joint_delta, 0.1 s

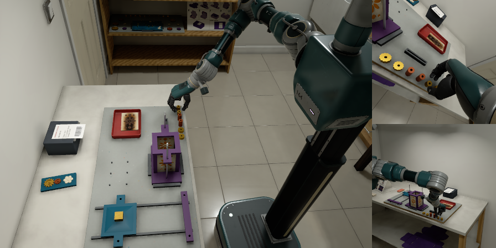R joints 48 86 -93 115 15 -33 81, 402 -367 54, 0 0 -100, 99 -10 0, 23, tips 15 27 124, 23 66 125, 6 66 125, -10 40 66, -21 39 60. Torso joints 785. Base. Camera 609 552 916, -18 -68 -71, -98 20 6

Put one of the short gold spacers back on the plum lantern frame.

R495497499496490503509499t500500500m500500500r500500500l500500500
